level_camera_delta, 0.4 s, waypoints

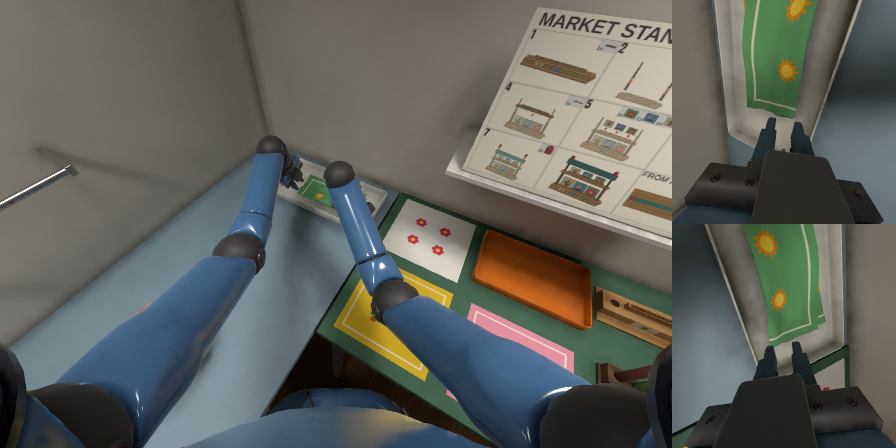R 44 631 577, 16 90 40, 49 -43 76, 24. L -137 631 684, 16 90 40, -49 42 -76, 24. Base. Head 0 52. Camera 711, 0 78 62, 100 0 0

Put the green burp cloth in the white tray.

R497369495500500500500 L496370494500500500500 B500500500 E500501
